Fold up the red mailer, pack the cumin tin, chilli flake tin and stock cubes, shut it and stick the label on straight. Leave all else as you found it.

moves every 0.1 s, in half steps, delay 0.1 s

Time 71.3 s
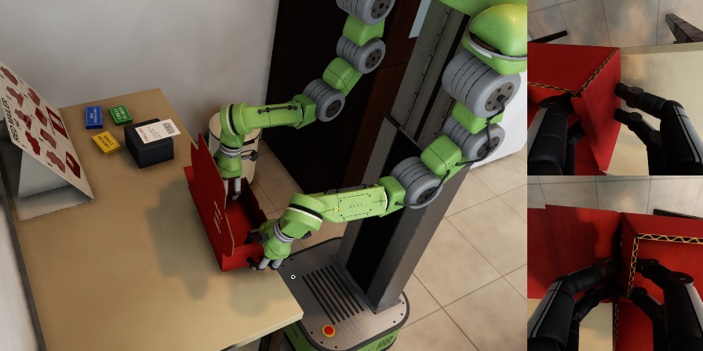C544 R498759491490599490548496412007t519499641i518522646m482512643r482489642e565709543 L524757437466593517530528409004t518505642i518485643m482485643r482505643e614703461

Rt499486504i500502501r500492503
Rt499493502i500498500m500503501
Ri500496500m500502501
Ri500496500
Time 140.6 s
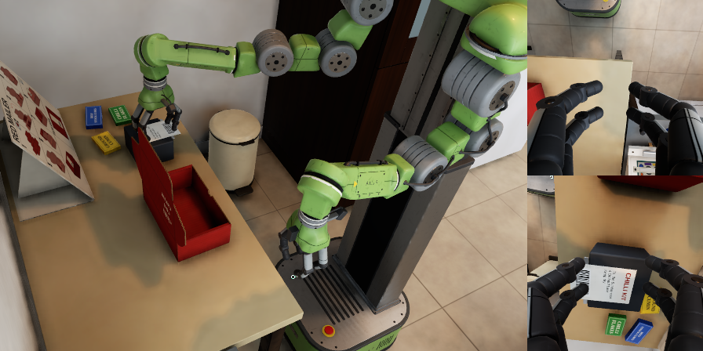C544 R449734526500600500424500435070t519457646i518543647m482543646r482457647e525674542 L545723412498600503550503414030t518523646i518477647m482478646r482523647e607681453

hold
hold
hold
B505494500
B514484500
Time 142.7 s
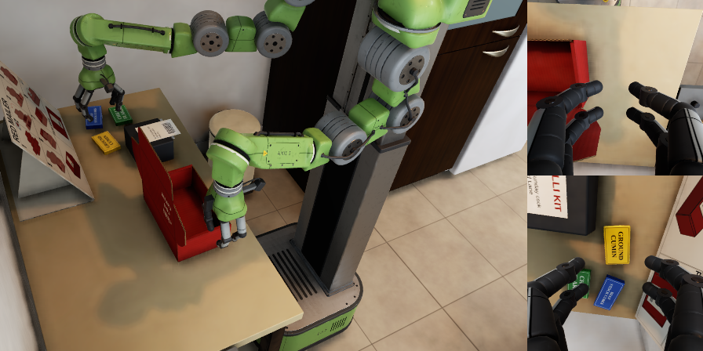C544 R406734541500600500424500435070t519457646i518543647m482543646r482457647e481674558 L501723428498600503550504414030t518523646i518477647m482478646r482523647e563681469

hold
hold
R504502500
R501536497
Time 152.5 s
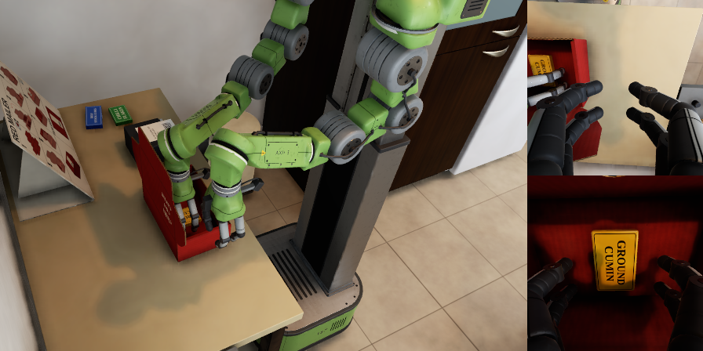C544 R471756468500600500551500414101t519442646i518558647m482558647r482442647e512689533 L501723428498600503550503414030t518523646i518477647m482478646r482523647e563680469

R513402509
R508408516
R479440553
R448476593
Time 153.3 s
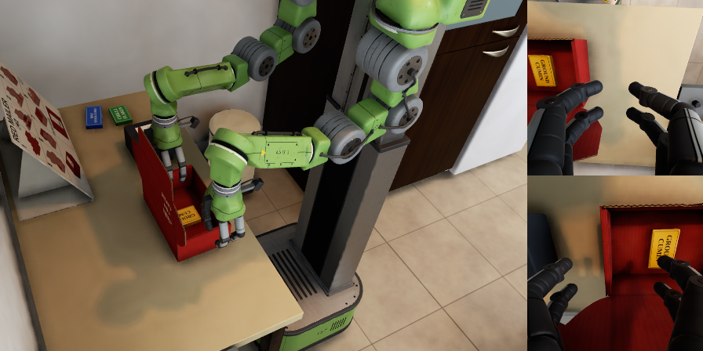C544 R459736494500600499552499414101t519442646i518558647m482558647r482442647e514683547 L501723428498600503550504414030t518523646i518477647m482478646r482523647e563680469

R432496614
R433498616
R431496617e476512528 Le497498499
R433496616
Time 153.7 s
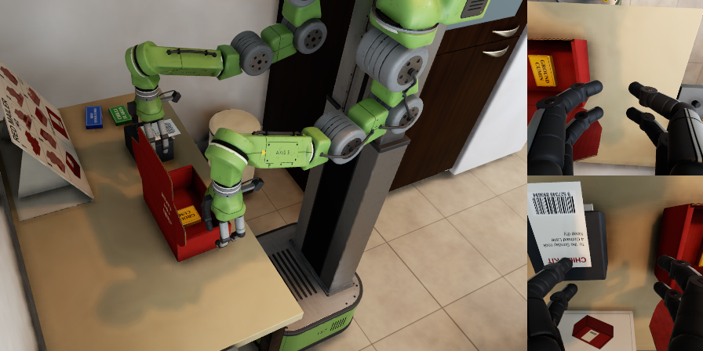C544 R444735518500600499552499414101t519442646i518558647m482558647r482442647e511684555 L501722428498600503550504414030t518523646i518477647m482478646r482523647e563680469

R433496616
R433496616
R431496617
R433498616
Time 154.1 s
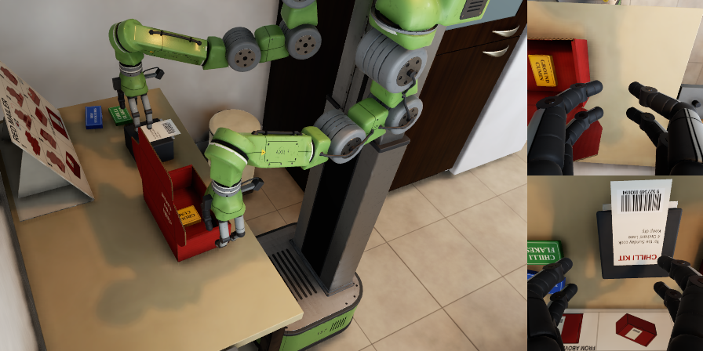C544 R429735542501600499552499414101t519442646i518558647m482558647r482442647e504685561 L501722428498600503550503414030t518523646i518477647m482478646r482523647e563680469

R434506613
R436522610501502502500
R443554597
R454576579
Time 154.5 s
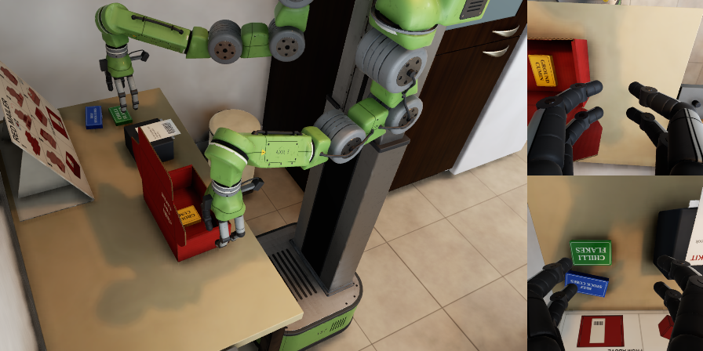C544 R415738566501600499551499414101t519442646i518558647m482558647r482442647e493684567 L501722428498600503550503414030t518523646i518477647m482478646r482523647e563680469

R476554546
R493518517
hold
hold
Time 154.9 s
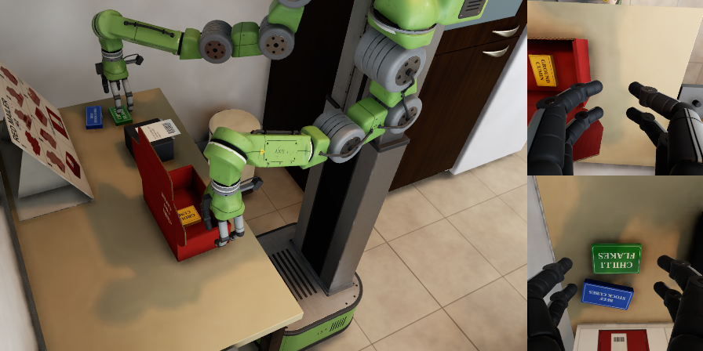C544 R410747574501600499551499414101t519442646i518558647m482558647r482442647e487687571 L501722428498600503550503414030t518523646i518477647m482478646r482523647e563680469

hold
hold
R502500499
R501500497
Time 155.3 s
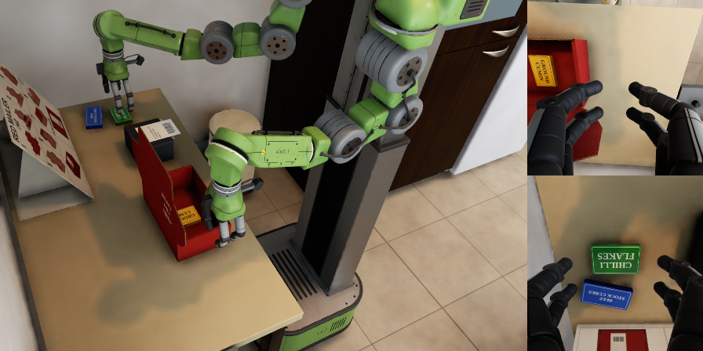C544 R410747574500600500551500414101t519442646i518558647m482558647r482442647e488688571 L501722428498600503550503414030t518523646i518477647m482478646r482523647e563680469

hold
hold
hold
R504520500e499496498
R504542500500502500500
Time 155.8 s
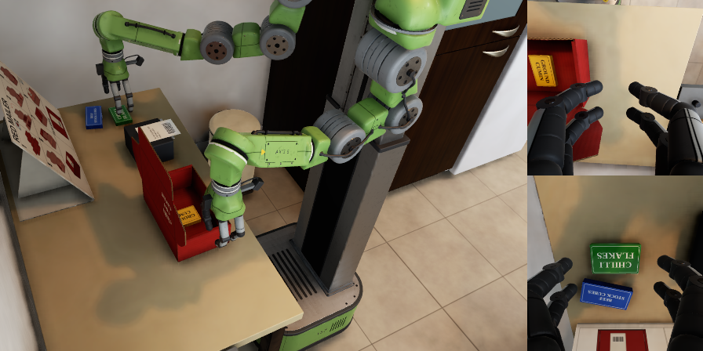C544 R410747573500600500551500414101t519442646i518558647m482558647r482442647e488688571 L501722428498600503550503414030t518523646i518477647m482478646r482523647e563680469

R504550500
R503546501501502502500
R502536499
R504526498
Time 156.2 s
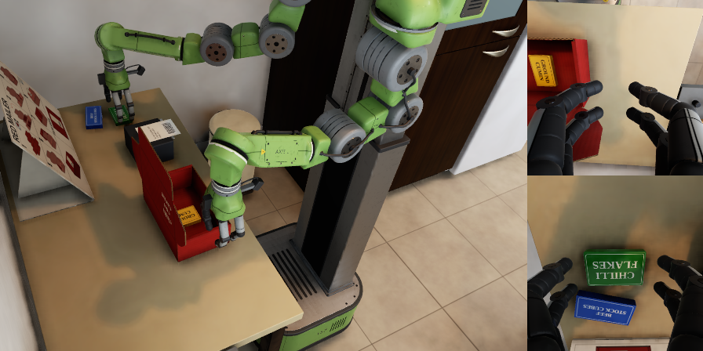C544 R410757574500600500550500413101t519442646i518558647m482558647r482442647e488689571 L501722428498600503550503414030t518523646i518477647m482478646r482523647e563680469

R504514500
hold
hold
hold
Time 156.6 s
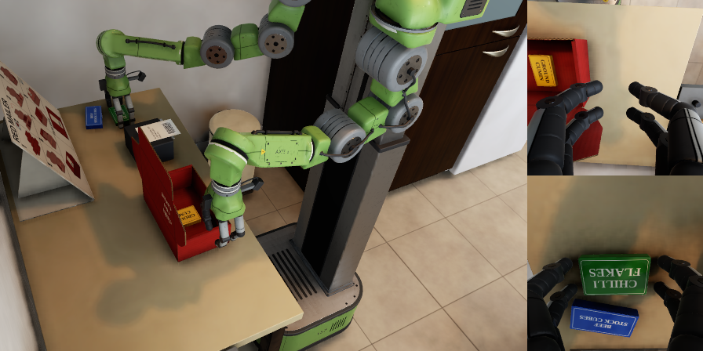C544 R411761573500600500550500413101t519442646i518558647m482558647r482442647e488691571 L501722428498600503550503414030t518523646i518477647m482478646r482523647e563680469

hold
Rt500503500i500498500m500497500r500503500
Rt500505500i500496500m500495500r500505500
Rt500505500i500496500m500495500
Ri500496500m500495500r500505500
Ri500496500m500495500r500505500
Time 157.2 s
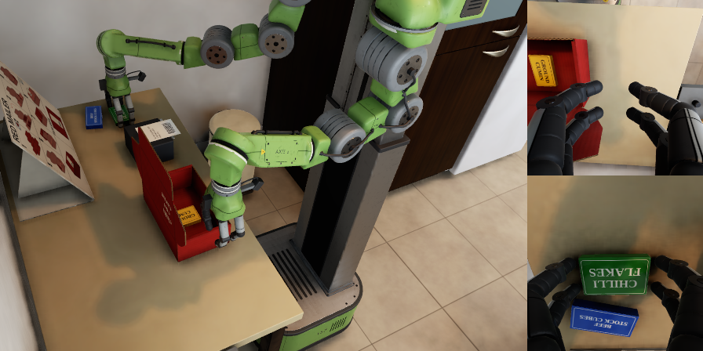C544 R411761573500600500550500413092t519447646i518555647m482554646r482446647e488691571 L501722428498600503550503414030t518523646i518477647m482478646r482523647e563680469

Rt500501500i500495500m500495500r500505500
Rt500502500i500495500m500495500r500505500
Rt500503500i500495500m500495500r500505500
Rt500504500i500495500m500499500r500501500
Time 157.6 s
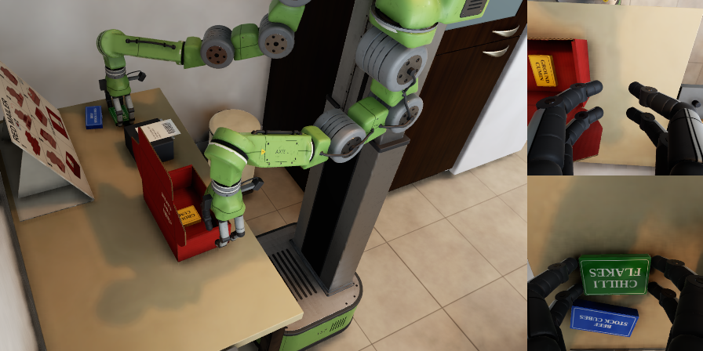C544 R411761573500600500550500413086t519448646i518550647m482549646r482450647e488691571 L501722428498600503550503414030t518523646i518477647m482478646r482523647e563680469

Rt500504500i500501500r500499500
Rt500499500i500499500m500499500r500501500
Rt500505500i500491500m500490500r500510500
Rt500510500i500481499m500481499r500519499
Rt500515499i500477498m500476498r500524498
Rr500524498
Rm500478498
hold
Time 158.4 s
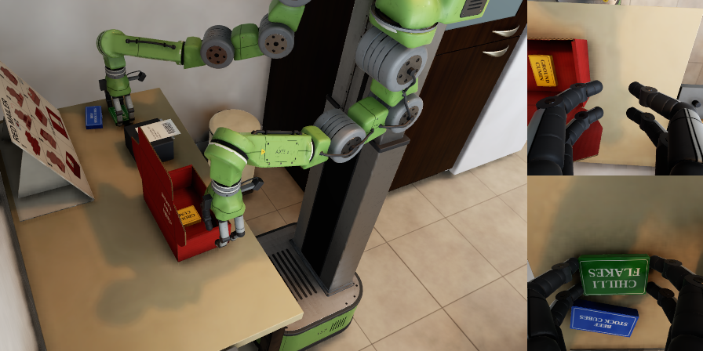C544 R411761573500600500550500413080t519451646i518547647m482547646r482451646e488691571 L501722428498600503550503414030t518523646i518477647m482478646r482523647e563680469

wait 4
R503496501
hold
hold
hold
R502486499
R504468498
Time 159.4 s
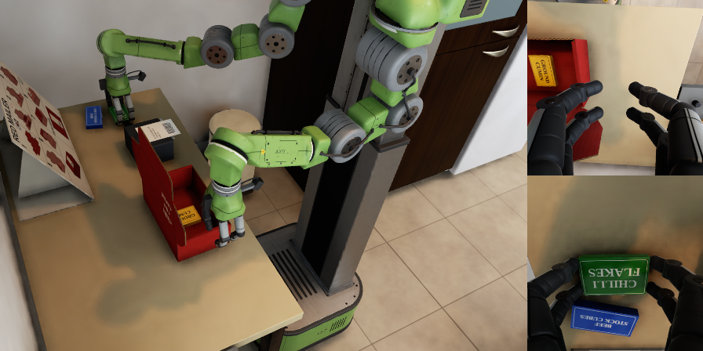C544 R411761574500600500550500413080t519451646i518547647m482547646r482451646e488691571 L501722428498600503550503414030t518523646i518477647m482478646r482523647e563680469

R504428496
R509392487
R524386463
R540406437
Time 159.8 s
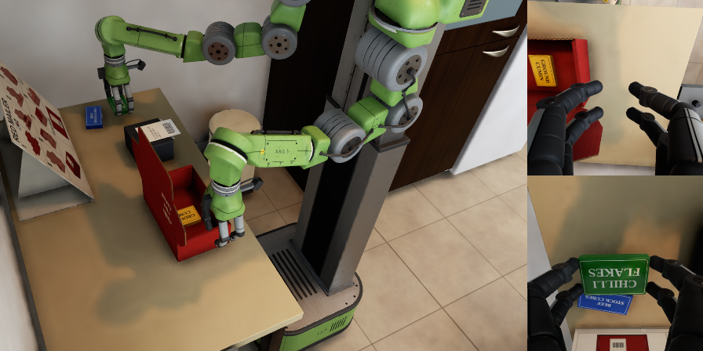C544 R411747572499600500550501413080t519451646i518547647m482547646r482451646e489687570 L501722428499600503550503414030t518523646i518477647m482478646r482523647e563680469

R555442412501498497500
R565476396
R570496389
R569500387
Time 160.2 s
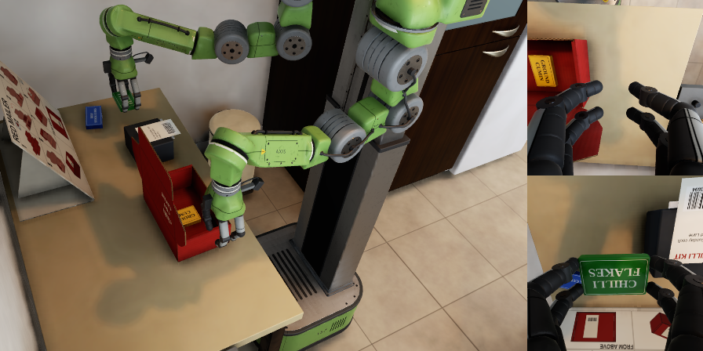C544 R422734555499600501550501414080t519451646i518547647m482547646r482451646e498683565 L501722428498600503550503414030t518523646i518477647m482478646r482523647e563680469

R569502387
R570502389
R572502388
R572504388
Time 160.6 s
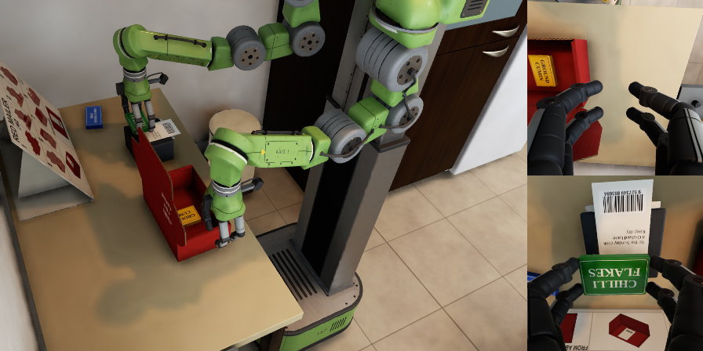C544 R436735531499600501550501414080t519451646i518547647m482547646r482451646e508683559 L501722428499600503550503414030t518523646i518477647m482478646r482523647e563680469

R569504387e517510471 Le499498498
R569502387497498499500e513514467 Le499496498
R569502387e509502464
R570502389e506492459
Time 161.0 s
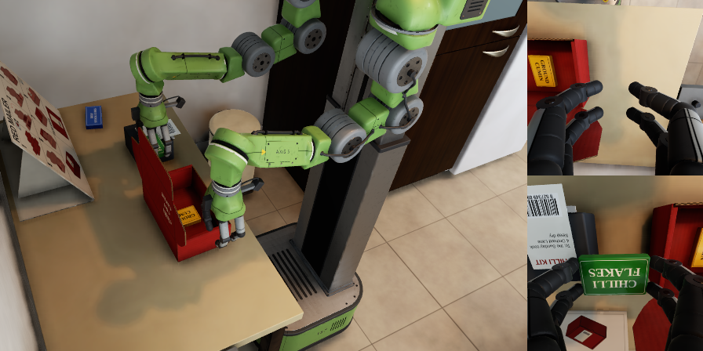C544 R451735507499600501551501414080t519451646i518547647m482547646r482451646e513684553 L501723428499600503550503414030t518523646i518477647m482478646r482523647e563679469

R570502389
R572502388
R572502388
R566502395
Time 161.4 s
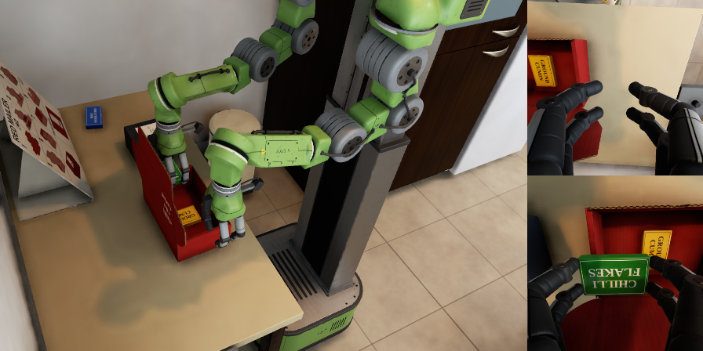C544 R465736484499600501551501414080t519451646i518547647m482547646r482451646e514682543 L501723428498600503550503414030t518523646i518477647m482478646r482523647e563679469

R541500435
R515498477
hold
hold
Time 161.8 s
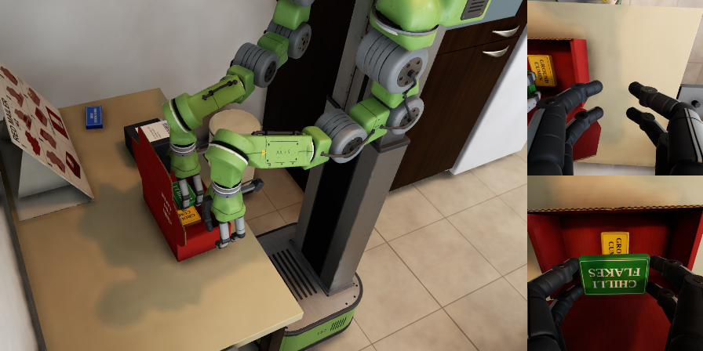C544 R474737469500600501551501414080t519451646i518547647m482547646r482451646e514680535 L501723427498600503550504414030t518523646i518477647m482478646r482523647e563679469

R502498504
hold
hold
R501500502
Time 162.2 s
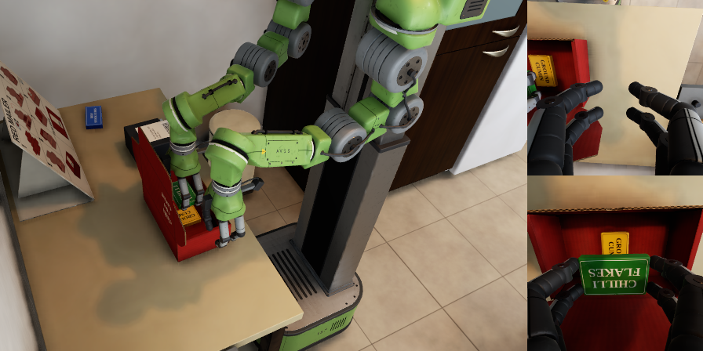C544 R474736469500600500551500414080t519451646i518547647m482547646r482451646e514680535 L501722428498600503550503414030t518523646i518477647m482478646r482523647e563679469

hold
hold
hold
R496530502e496502496
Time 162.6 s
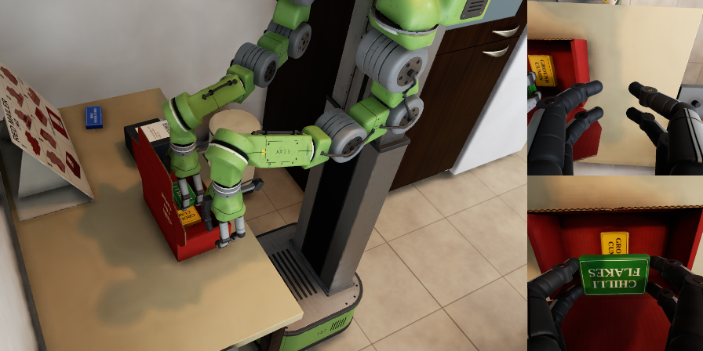C544 R474737469500600500551500414080t519451646i518547647m482547646r482451646e514680535 L501723428498600503550503414030t518523646i518477647m482478646r482523647e563679469

R490564498
R493580499
R498576501
R500558504
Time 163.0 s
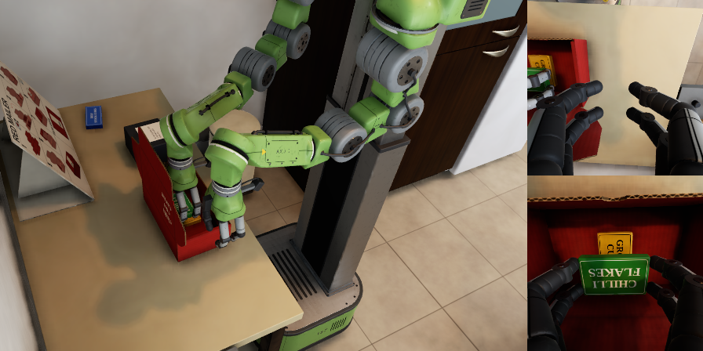C544 R473750468500600501551500414080t519451646i518547647m482547646r482451646e513683534 L501723428498600503550503414030t518523646i518477647m482478646r482523647e563679469

R501536502
R501516502
hold
hold
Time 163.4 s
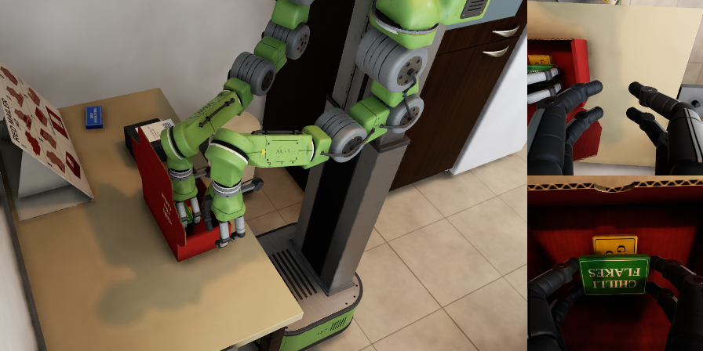C544 R473757469500600500551500414080t519451646i518547647m482547646r482451646e513686534 L501723428498600503550503414030t518523646i518477647m482478646r482523647e563679469

hold
Rt500511500i500484499m500484499r500518499
Rt500504500i500495500m500494500r500506500
Rt500499500i500501500m500501500r500499500
Rt500499500i500501500m500501500r500499500
Rt500498500i500501500m500501500r500498500
Rt500498500i500502500m500502500r500498500
Rt500495500i500506500m500506500r500495500
Rt500495500i500507500m500507500r500494500
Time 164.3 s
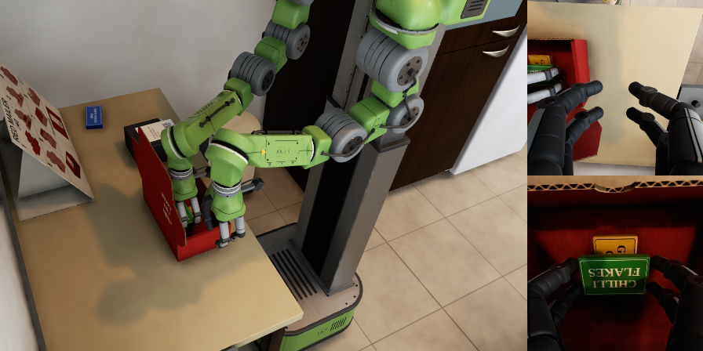C544 R473757469500600500551500414086t519448646i518550647m482550646r482448646e513687534 L501723428498600503550503414030t518523646i518477647m482478646r482523647e563679469

Ri500505500r500497500
Rr500499500
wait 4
R501496502
R501486502
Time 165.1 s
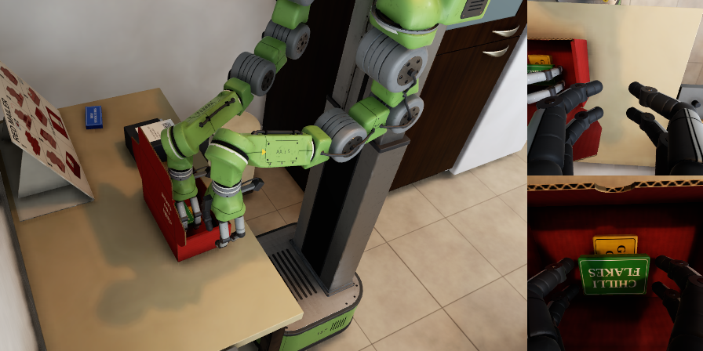C544 R473757469500600500551500414096t519444646i518556647m482556647r482444646e513687534 L501723428498600503550503414030t518523646i518477647m482478646r482523647e563679469

R502474504
R504450503
R504430504
R507420505
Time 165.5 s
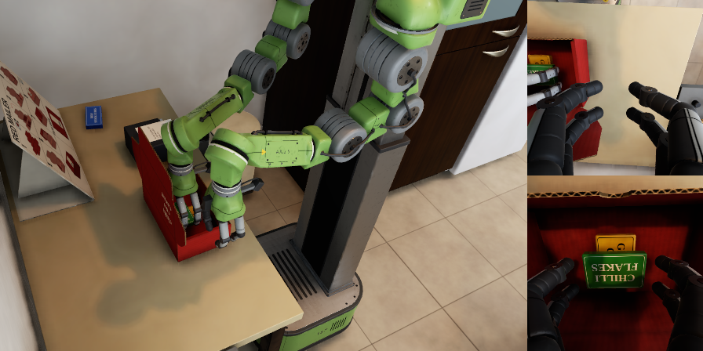C544 R473751469500600500551500414096t519444646i518556647m482556647r482444646e514685535 L501723428498600503550503414030t518523646i518477647m482478646r482523647e563679469

R502424513
R481448552502512499500
R459474592502526499500
R448488615501534497500e501520560 Le497498499
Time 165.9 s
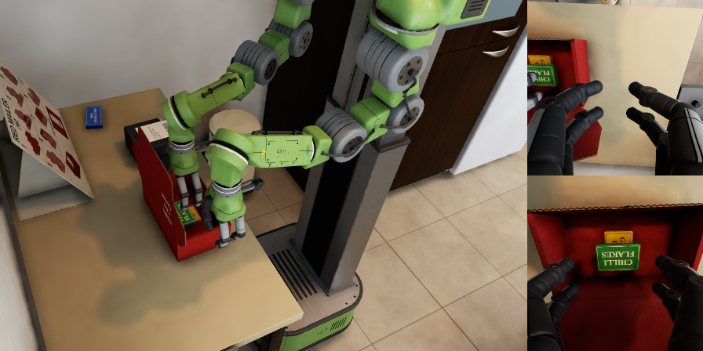C544 R472736473499600500548500412096t519444646i518556647m482556646r482444646e515679538 L501723428498600503550504414030t518523646i518477647m482478646r482523647e563679469

R445490619502534499500e501530555 Le499496498
R445492619502534499500e502528548
R444490617502536499500e499518543 Le497500499
R438492613503542501500
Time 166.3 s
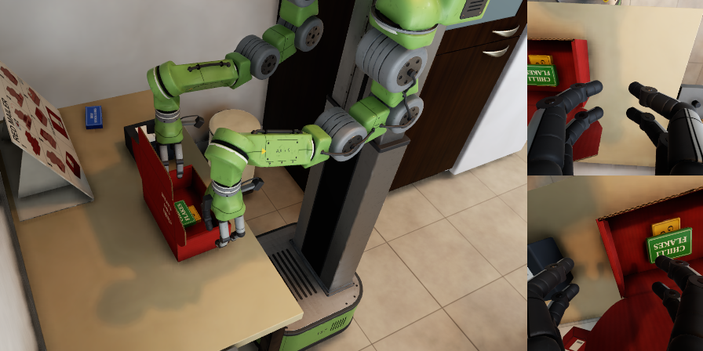C544 R460734497500600499526499403096t519444646i518556647m482556646r482444646e515684550 L501722428498600503550503414030t518523646i518477647m482478646r482523647e563679469

R433494607503548501500
R422498599502556499500
R410500592503564501500
R405502587503570501500
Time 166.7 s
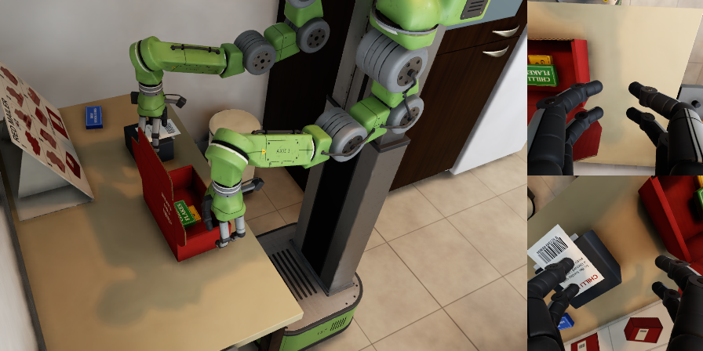C544 R446733520501600499491499400096t519444646i518556647m482556646r482444646e512683557 L501722428498600503550504414030t518523646i518477647m482478646r482523647e563679469

R404502586501572502500
R403500584501572502500
R405500583502572504500
R405500583502572504500
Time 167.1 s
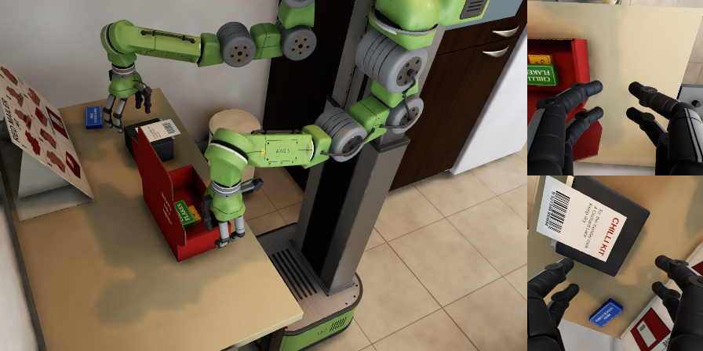C544 R425734538501600500443501418096t519444646i518556647m482556646r482444646e498680559 L501723428498600503550503414030t518523646i518477647m482478646r482523647e563679469

R404502586502572504500
R406512585502566504500e417480526 Le497498499
R413528581502556504500e420486528
R426556575500538504500
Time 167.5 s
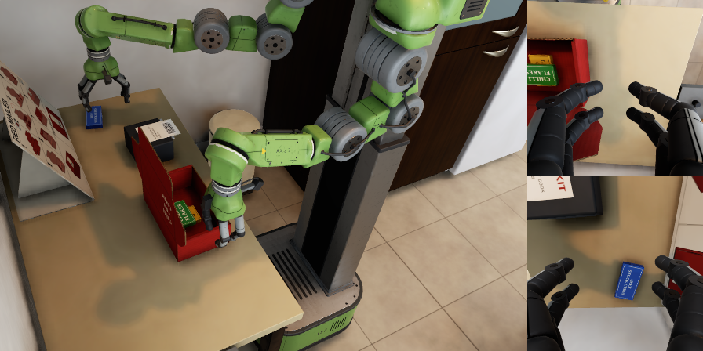C544 R405735555502600500410501457096t519444646i518556647m482556646r482444647e481674564 L501722428498600503550503414030t518523646i518477647m482478646r482523647e563679469

R444574563500518504500
R470550538
R491516513
hold
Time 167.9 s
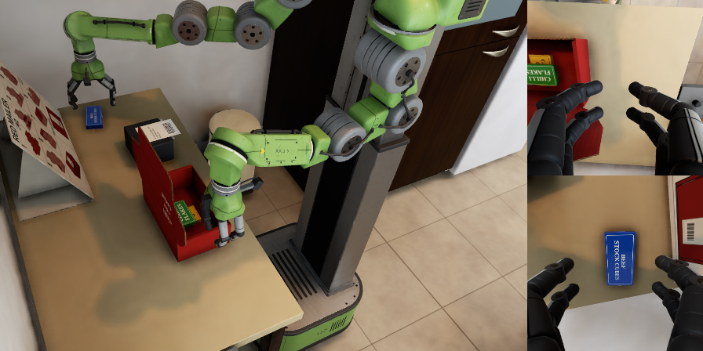C544 R392747568502600500404501473096t519444646i518556647m482556646r482444647e468673569 L501722428498600503550503414030t518523646i518477647m482478646r482523647e563679469

hold
hold
hold
R502500499
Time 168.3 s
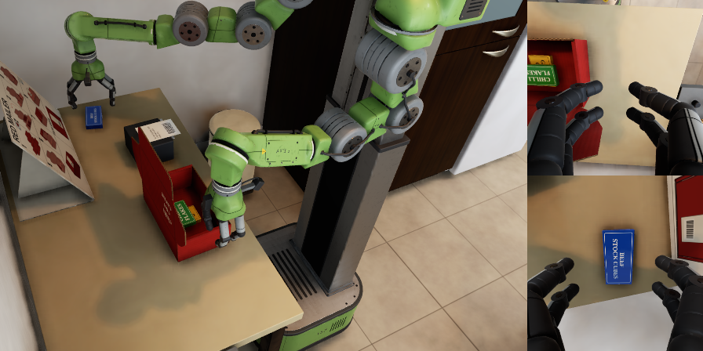C544 R392747568500600500404500473096t519444646i518556647m482556646r482444647e469674569 L501722428498600503550503414030t518523646i518477647m482478646r482523647e563679469

R501500497
hold
hold
hold
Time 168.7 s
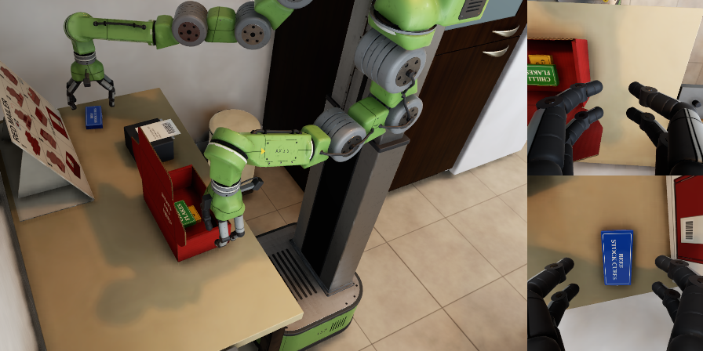C544 R392748568500600500404500473096t519444646i518556647m482556646r482444647e469674569 L501722428498600503550503414030t518523646i518477647m482478646r482523647e563679469

R498520501t500508500i500495500m500494500r500506500e488490499
R493538504501500502500t500513500i500489500m500488500r500511500
R493528504t500512500i500488500m500488500r500512500
Ri500490500m500495500r500505500
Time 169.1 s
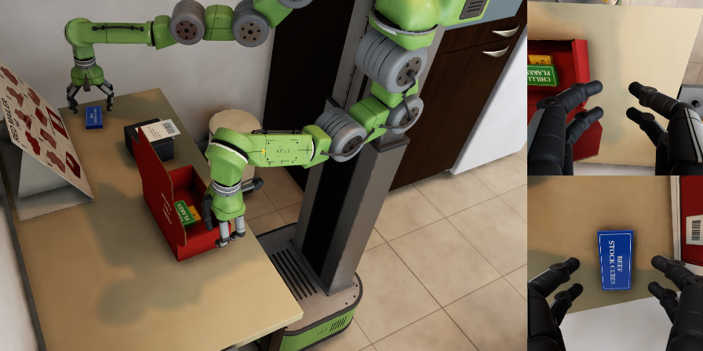C544 R391753568500600500404500473080t519453646i518549647m482548646r482451646e467673569 L501722428498600503550503414030t518523646i518477647m482478646r482523647e563679469

Rt500503500i500495500m500495500r500505500
Rt500495500i500499500m500498500r500502500
Rt500500501i500489499m500487499r500513499
R504500498t500502500i500499500m500498500r500502500
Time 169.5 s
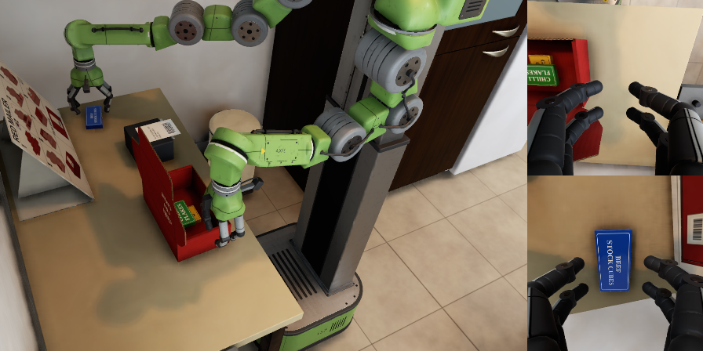C544 R390753568499600500404499473072t519455646i518542647m482543646r482457646e466673569 L501722428498600503550503414030t518523646i518477647m482478646r482523647e563679469

R502518499t500509499i500490499m500491499r500509499
R502534499t500503499i500504500m500504500r500496500
R503536501
R503528501t500498501m500505501r500495501
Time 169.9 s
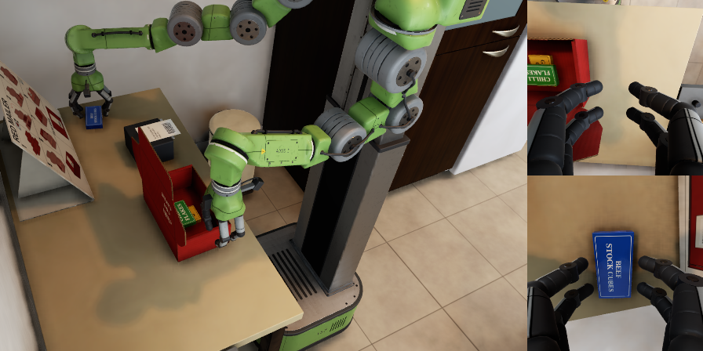C544 R390758568499600500404500473060t519461646i518537646m482537646r482462646e465674569 L501722428498600503550503414030t518523646i518477647m482478646r482523647e563679469

R504514500
hold
hold
hold
